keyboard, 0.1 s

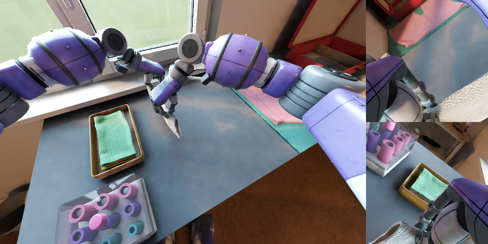R -60 352 284, 0 100 0, -90 0 -43, 0, tips 17 34 125, 25 49 125, 7 49 126, -10 43 56. L -108 354 423, 0 100 0, -91 0 -42, 0, tips 16 -30 124, 23 -45 124, 6 -43 123, -10 -43 56. Base. Head 0 55. Camera 494, 0 82 57, 100 0 0

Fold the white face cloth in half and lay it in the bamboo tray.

R> x1 index 0 -1 0
